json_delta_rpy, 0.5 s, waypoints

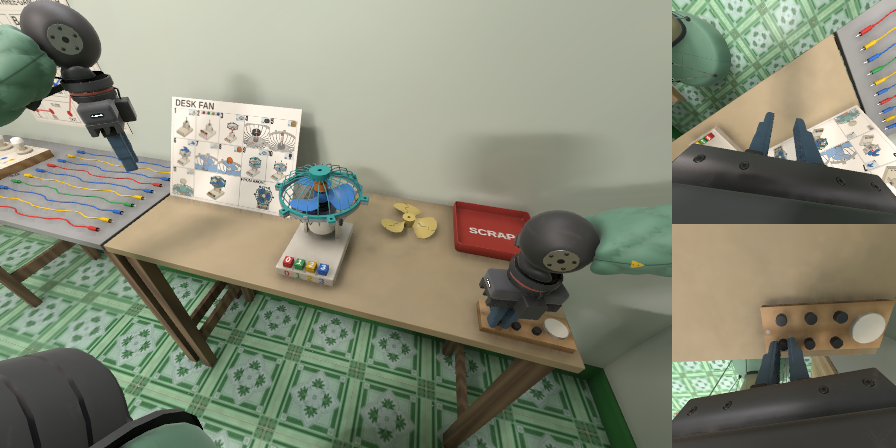R 506 -158 32, 0 0 -100, 26 -97 0, 12. L 459 603 247, 0 0 -100, 65 76 0, 28. Camera 137 33 509, 71 27 -65, 36 -93 0

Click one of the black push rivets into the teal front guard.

{"right": {"position": {"x": 0.3, "y": 9.3, "z": 44.3}, "rotation": {"roll": -0.4, "pitch": -0.2, "yaw": 0.0}, "grip": 0.00}, "left": {"position": {"x": -0.2, "y": -0.5, "z": -0.2}, "rotation": {"roll": 0.1, "pitch": 0.0, "yaw": 0.0}}}
